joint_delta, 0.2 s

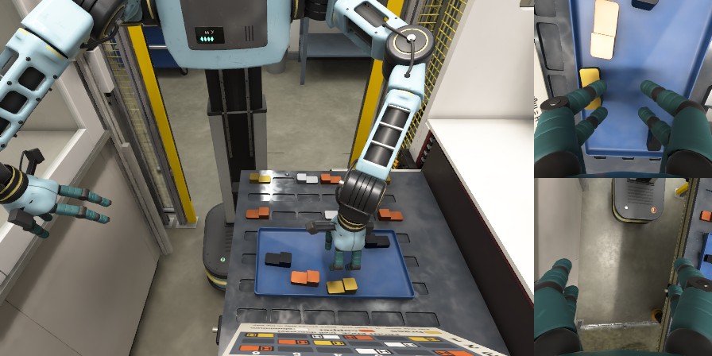R joints 109 -11 136 72 52 79 44, 490 -325 235, -27 21 -94, -2 97 23, 112, tips 19 -66 131, 19 66 131, -19 66 131, -19 -66 131. L joints 77 35 -109 69 -88 61 -148, 534 226 83, -2 -5 -100, -100 4 2, 36, tips 19 27 131, 19 -26 131, -19 -27 131, -19 27 131. Torso joints 812. Base. Camera 910 37 721, -71 5 -70, 8 100 -1

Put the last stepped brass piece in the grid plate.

R500500500500500501500500t500500500i500500500m500500500r500500500 L461394537296547508403501t500500500i500499500m500500500r500501500 B500500500
